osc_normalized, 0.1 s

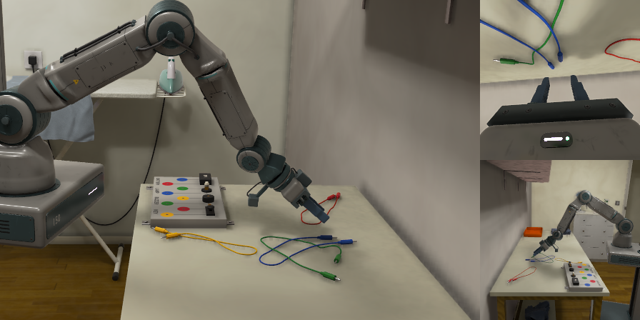R 716 208 71, 73 21 -65, -27 96 0, 42. Camera 747 -1270 605, -15 95 -27, 99 17 4

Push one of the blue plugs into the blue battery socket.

[0.001, -0.001, -0.009, 0.000, 0.000, 0.000, 0.53]
